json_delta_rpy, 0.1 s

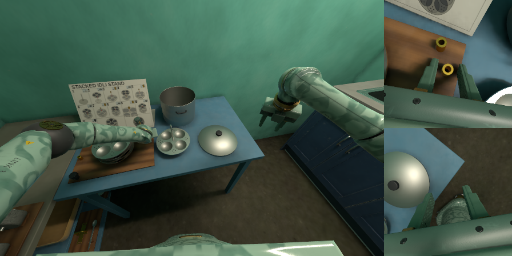R 486 -333 243, 14 -11 -98, -51 -86 2, 50. L 632 242 27, 62 19 -76, 30 -96 0, 34. Base. Head -2 47. Camera 130 -3 623, 68 -2 -73, -3 -100 0

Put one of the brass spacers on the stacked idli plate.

{"left": {"rotation": {"roll": 0.2, "pitch": 0.0, "yaw": 0.0}, "grip": 0.00}}
